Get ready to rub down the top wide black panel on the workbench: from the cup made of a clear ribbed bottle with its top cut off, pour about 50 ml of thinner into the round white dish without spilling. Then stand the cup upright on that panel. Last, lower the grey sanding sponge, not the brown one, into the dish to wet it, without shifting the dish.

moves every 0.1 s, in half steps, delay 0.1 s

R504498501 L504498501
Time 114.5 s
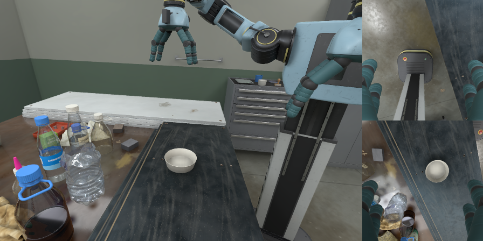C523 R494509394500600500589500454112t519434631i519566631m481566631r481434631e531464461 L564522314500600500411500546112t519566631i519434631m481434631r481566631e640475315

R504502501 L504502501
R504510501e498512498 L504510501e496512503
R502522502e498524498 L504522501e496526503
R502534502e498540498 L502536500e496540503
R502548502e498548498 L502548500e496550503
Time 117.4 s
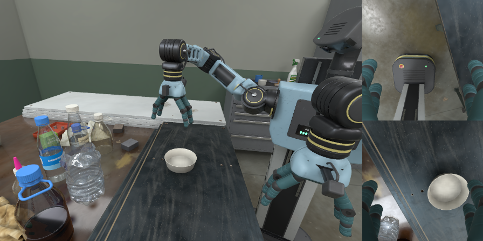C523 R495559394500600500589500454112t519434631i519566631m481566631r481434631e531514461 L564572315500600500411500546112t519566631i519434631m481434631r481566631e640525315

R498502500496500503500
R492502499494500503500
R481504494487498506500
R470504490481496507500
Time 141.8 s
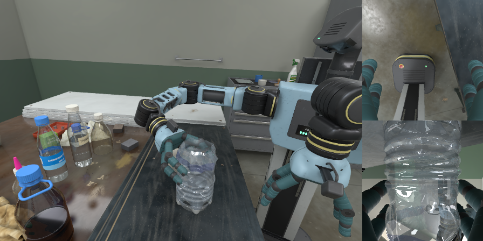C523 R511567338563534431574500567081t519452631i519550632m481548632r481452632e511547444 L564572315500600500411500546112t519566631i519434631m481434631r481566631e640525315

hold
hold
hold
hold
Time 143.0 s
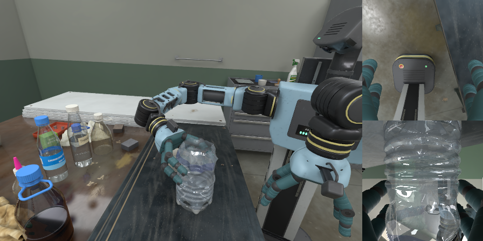C523 R511567338563534431574500567081t519452631i519550632m481548632r481452632e511547444 L564572315500600500411500546112t519566631i519434631m481434631r481566631e640525315

hold
hold
hold
hold
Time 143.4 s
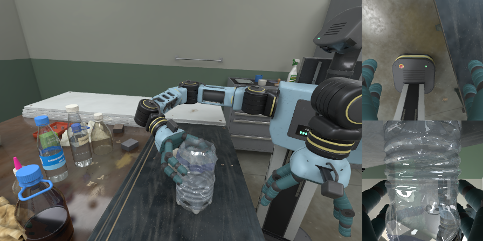C523 R511567338563534431574500567081t519452631i519550632m481548632r481452632e511547444 L564572315500600500411500546112t519566631i519434631m481434631r481566631e640525315

hold
hold
hold
hold
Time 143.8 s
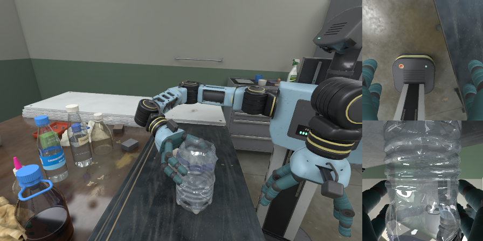C523 R511567338563534431574500567081t519452631i519550632m481548632r481452632e511547444 L564572315500600500411500546112t519566631i519434631m481434631r481566631e640525315

hold
hold
hold
hold
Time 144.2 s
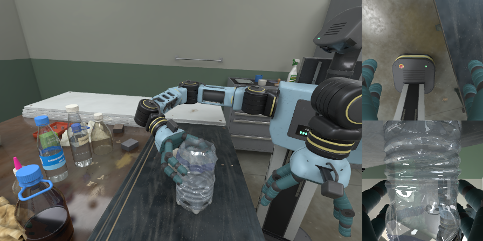C523 R511567338563534431574500567081t519452631i519550632m481548632r481452632e511547444 L564572315500600500411500546112t519566631i519434631m481434631r481566631e640525315

hold
hold
hold
hold
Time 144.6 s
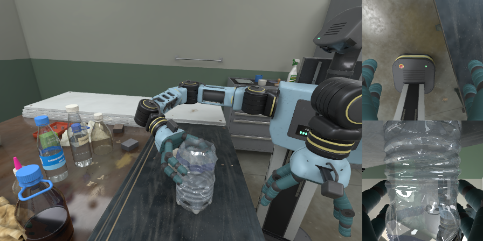C523 R511567338563534431574500567081t519452631i519550632m481548632r481452632e511547444 L564572315500600500411500546112t519566631i519434631m481434631r481566631e640525315

hold
hold
hold
hold
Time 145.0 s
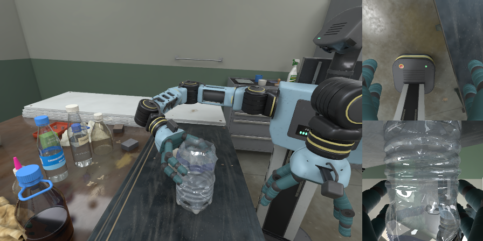C523 R511567338563534431574500567081t519452631i519550632m481548632r481452632e511547444 L564572315500600500411500546112t519566631i519434631m481434631r481566631e640525315

hold
hold
hold
hold
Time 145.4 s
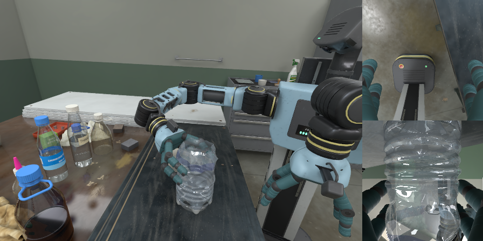C523 R511567338563534431574500567081t519452631i519550632m481548632r481452632e511547444 L564572315500600500411500546112t519566631i519434631m481434631r481566631e640525315

hold
hold
hold
hold
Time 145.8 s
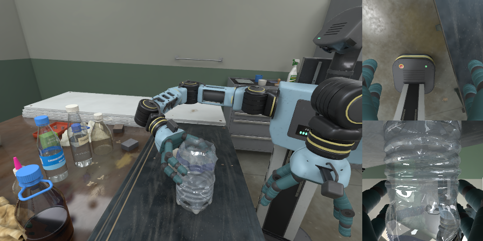C523 R511567338563534431574500567081t519452631i519550632m481548632r481452632e511547444 L564572315500600500411500546112t519566631i519434631m481434631r481566631e640525315

hold
hold
hold
hold
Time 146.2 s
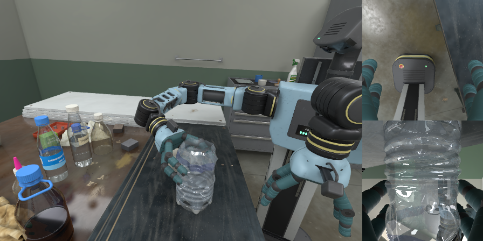C523 R511567338563534431574500567081t519452631i519550632m481548632r481452632e511547444 L564572315500600500411500546112t519566631i519434631m481434631r481566631e640525315

hold
hold
hold
hold
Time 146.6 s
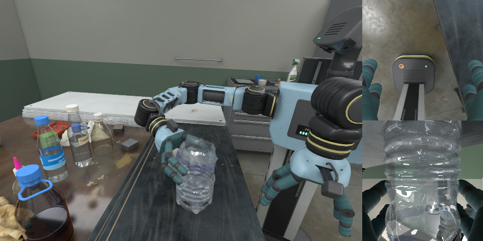C523 R511567338563534431574500567081t519452631i519550632m481548632r481452632e511547444 L564572315500600500411500546112t519566631i519434631m481434631r481566631e640525315

hold
hold
hold
hold
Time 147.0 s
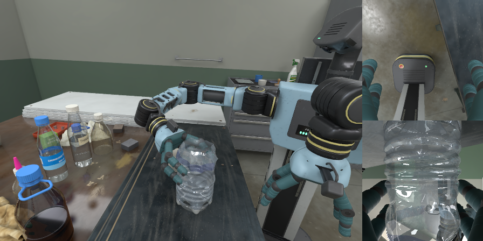C523 R511567338563534431574500567081t519452631i519550632m481548632r481452632e511547444 L564572315500600500411500546112t519566631i519434631m481434631r481566631e640525315

hold
hold
hold
hold
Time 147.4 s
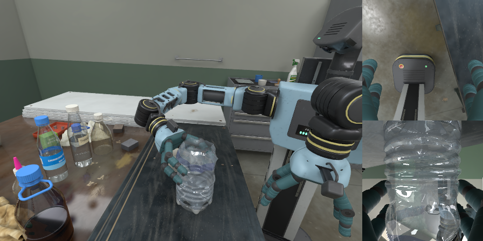C523 R511567338563534431574500567081t519452631i519550632m481548632r481452632e511547444 L564572315500600500411500546112t519566631i519434631m481434631r481566631e640525315

hold
hold
hold
hold
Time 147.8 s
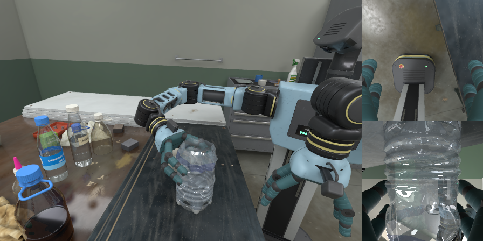C523 R511567338563534431574500567081t519452631i519550632m481548632r481452632e511547444 L564572315500600500411500546112t519566631i519434631m481434631r481566631e640525315

hold
hold
hold
hold
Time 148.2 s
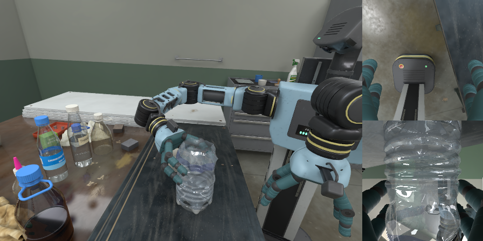C523 R511567338563534431574500567081t519452631i519550632m481548632r481452632e511547444 L564572315500600500411500546112t519566631i519434631m481434631r481566631e640525315

hold
hold
hold
hold
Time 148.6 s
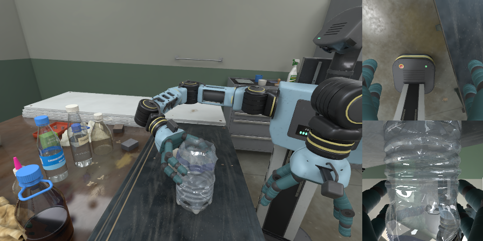C523 R511567338563534431574500567081t519452631i519550632m481548632r481452632e511547444 L564572315500600500411500546112t519566631i519434631m481434631r481566631e640525315

hold
hold
hold
hold
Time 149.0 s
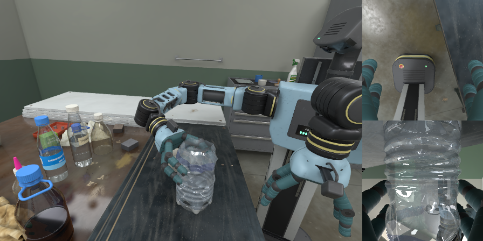C523 R511567338563534431574500567081t519452631i519550632m481548632r481452632e511547444 L564572315500600500411500546112t519566631i519434631m481434631r481566631e640525315

hold
hold
hold
hold
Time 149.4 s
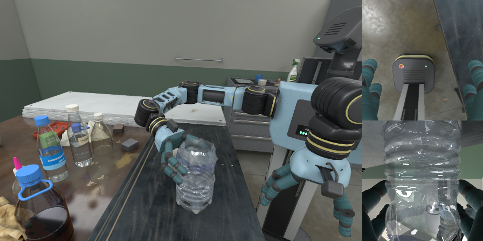C523 R511567338563534431574500567081t519452631i519550632m481548632r481452632e511547444 L564572315500600500411500546112t519566631i519434631m481434631r481566631e640525315

hold
hold
hold
hold
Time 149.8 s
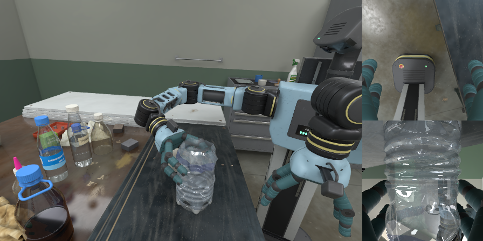C523 R511567338563534431574500567081t519452631i519550632m481548632r481452632e511547444 L564572315500600500411500546112t519566631i519434631m481434631r481566631e640525315

Rt500514500i500478499m500479499r500521499
Rt500506500i500490500m500490500r500510500
Rt500499500i500501500m500501500r500499500
Rt500497500i500503500m500503500r500497500
